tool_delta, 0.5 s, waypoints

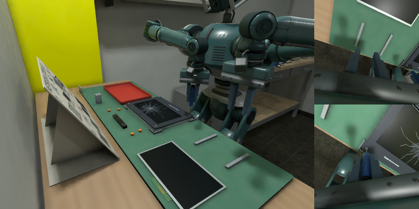R 149 285 693, -1 100 0, -99 -1 16, 17. L 230 211 454, 0 100 0, -65 0 76, 30. Base. Camera 392, 1 41 91, 100 -2 0

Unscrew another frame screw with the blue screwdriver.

R500500506501500457483 L501500501500500500500 B500500500
